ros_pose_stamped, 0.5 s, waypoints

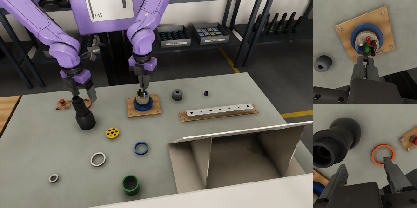R 456 -165 91, 0 0 -100, -58 -82 0, 74. L 461 77 104, 0 0 -100, -59 -81 0, 7. Base. Camera 1044 -5 601, -67 15 -72, 23 97 -2
right_pose: {position: {x: 0.4558, y: -0.1650, z: 0.0912}, orientation: {x: -0.953, y: 0.302, z: 0.000, w: 0.001}}
right_gripper: {position: 0.0740}
left_pose: {position: {x: 0.4613, y: 0.0770, z: 0.1040}, orientation: {x: 0.951, y: -0.308, z: -0.001, w: 0.002}}
left_gripper: {position: 0.0072}
base: {forward: 0.0000, left: 0.0000, turn_left: 0.000}

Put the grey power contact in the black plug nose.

right_pose: {position: {x: 0.4560, y: -0.1651, z: 0.0911}, orientation: {x: -0.953, y: 0.302, z: 0.000, w: 0.001}}
left_pose: {position: {x: 0.4610, y: 0.0773, z: 0.0907}, orientation: {x: 0.951, y: -0.308, z: -0.001, w: 0.002}}
left_gripper: {position: 0.0000}
base: {forward: 0.0001, left: 0.0000, turn_left: 0.000}
